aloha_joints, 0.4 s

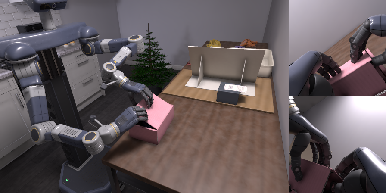R joints 32 38 -39 64 120 -61 -71, 599 -71 124, 21 87 -45, 44 32 84, 7, tips 14 33 125, 19 56 124, 3 54 123, -12 52 121, -27 55 109. L joints 11 91 -100 93 31 -81 97, 574 -10 123, 36 3 -93, -93 -6 -36, 50, tips 15 -11 124, 21 -76 126, 4 -77 125, -12 -76 122, -28 -74 109. Torso joints 562. Base. Camera 968 -622 587, -46 74 -49, 87 49 -8
[0.193, 1.587, -1.754, 1.632, 0.543, -1.422, 1.692, 0.52, 0.015, -0.011, 0.124, 0.021, -0.076, 0.126, 0.004, -0.077, 0.125, -0.012, -0.076, 0.122, -0.028, -0.074, 0.109, 0.561, 0.659, -0.677, 1.112, 2.095, -1.072, -1.242, 0.07, 0.014, 0.033, 0.125, 0.019, 0.056, 0.124, 0.003, 0.054, 0.123, -0.012, 0.052, 0.121, -0.027, 0.055, 0.109, 0.562, 0.000, 0.000, 0.000]

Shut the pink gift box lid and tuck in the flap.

[0.198, 1.590, -1.744, 1.639, 0.562, -1.427, 1.686, 0.34, 0.015, -0.018, 0.124, 0.021, -0.070, 0.125, 0.004, -0.073, 0.125, -0.012, -0.075, 0.122, -0.028, -0.071, 0.109, 0.539, 0.709, -0.662, 1.031, 2.111, -1.141, -1.315, 0.42, 0.015, 0.017, 0.123, 0.020, 0.075, 0.125, 0.004, 0.072, 0.124, -0.012, 0.070, 0.121, -0.027, 0.073, 0.110, 0.562, 0.000, 0.000, 0.000]
